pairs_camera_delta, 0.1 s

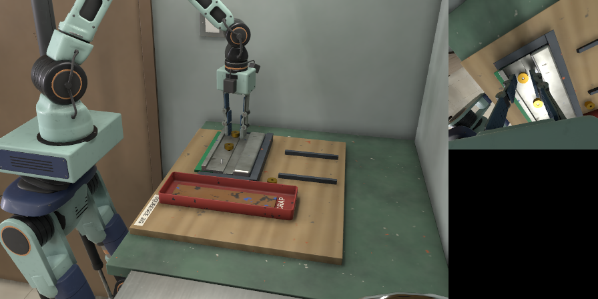R 34 -59 1409, 0 89 45, 90 20 -40, 34. Base. Camera 644, 0 -90 -44

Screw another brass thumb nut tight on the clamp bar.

position x=-1 y=+0 z=-1 rotation rx=+0.0 ry=-26.0 rz=-12.8 | base forward=+0 left=+0 turn_left=+0.0
